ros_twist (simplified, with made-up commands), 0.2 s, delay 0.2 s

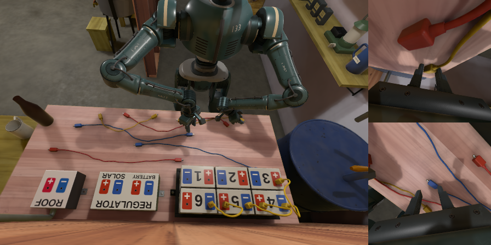R 360 -80 78, 11 14 -98, 81 -59 0, 39. L 262 220 16, -3 70 -72, -100 -5 0, 30. Base. Camera 767 -153 836, -49 4 -87, -2 100 6

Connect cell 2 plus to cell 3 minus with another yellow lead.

right_twist: {linear: {x: 0.000, y: 0.000, z: 0.000}, angular: {x: 0.00, y: 0.00, z: 0.00}}
right_gripper: {position: 0.039}
left_twist: {linear: {x: 0.000, y: 0.000, z: 0.000}, angular: {x: 0.00, y: 0.00, z: 0.00}}
left_gripper: {position: 0.000}
cmd_vel: {linear: {x: 0.000, y: 0.000}, angular: {z: 0.00}}
